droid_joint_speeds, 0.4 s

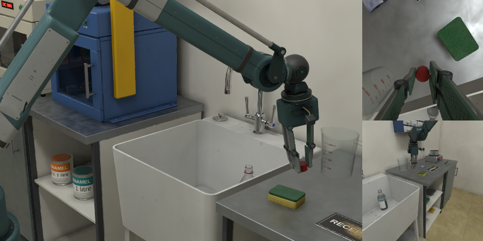R joints -24 38 122 0 81 -83, 922 387 422, 15 6 -99, -95 -28 -16, 33. Torso joints 145. Camera 654 -1242 1128, -6 94 -34, 100 6 0

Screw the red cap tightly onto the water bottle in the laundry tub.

[-0.23, -0.21, 0.15, 0.00, -0.47, -0.81, 0.86, 0.000]
